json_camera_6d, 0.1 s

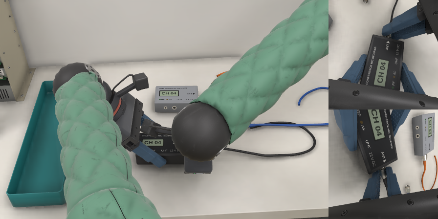R 62 76 794, 4 21 98, 0 -98 21, 14. L -10 77 803, 70 56 45, -3 65 -76, 65. Camera 598, -3 -76 -65
{"right": {"position": [0.062, 0.076, 0.794], "rotation": [-0.999, 0.007, 0.036, 0.000, -0.978, 0.207], "gripper": 0.014}, "left": {"position": [-0.010, 0.077, 0.803], "rotation": [0.716, -0.515, -0.471, -0.033, 0.648, -0.761], "gripper": 0.065}}

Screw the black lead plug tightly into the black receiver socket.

{"right": {"position": [0.062, 0.075, 0.795], "rotation": [-0.999, 0.005, 0.039, 0.014, -0.881, 0.473], "gripper": 0.000}, "left": {"position": [-0.009, 0.076, 0.804], "rotation": [0.716, -0.515, -0.471, -0.034, 0.649, -0.760], "gripper": 0.056}}
